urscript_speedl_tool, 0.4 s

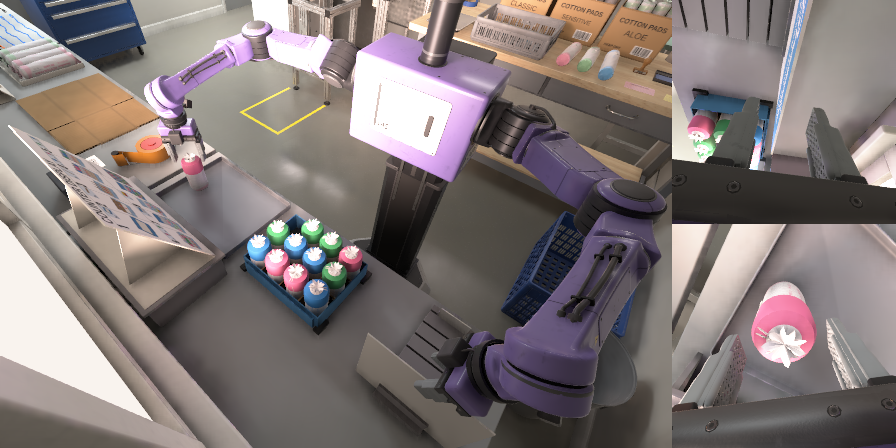R -432 679 816, 0 100 0, 100 0 9, 75. L 179 537 142, -25 95 21, -64 0 -77, 45. Base. Camera 808, 4 77 63, 100 -5 0

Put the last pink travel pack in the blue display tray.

speedl(in_tool([0.000, -0.001, 0.070, 0.00, 0.00, 0.00]), a=5) # right
rq_move(51) # right
speedl(in_tool([0.000, 0.000, 0.000, 0.00, 0.00, 0.00]), a=5) # left
rq_move(134) # left
set_base([0.000, 0.000, 0.000])
